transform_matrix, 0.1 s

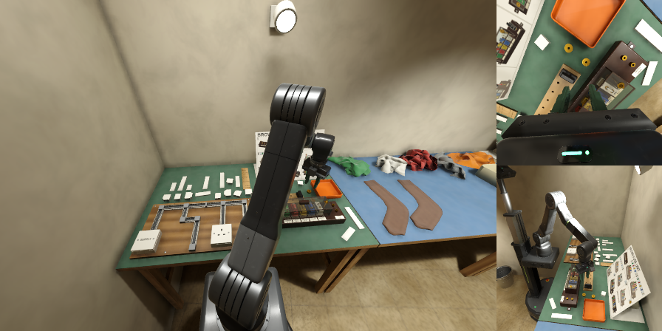R 487 -355 139, 0 0 -100, -77 -64 0, 36. Base. Camera -82 -8 704, 79 -6 -61, -7 -100 0
matrix: 0.640 -0.768 -0.003 0.487 -0.768 -0.640 0.005 -0.355 -0.006 -0.001 -1.000 0.139; gripper: 0.036
base: 0.000 0.000 0.000

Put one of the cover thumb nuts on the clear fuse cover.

matrix: 0.860 -0.511 0.003 0.526 -0.511 -0.860 0.005 -0.381 -0.001 -0.006 -1.000 0.123
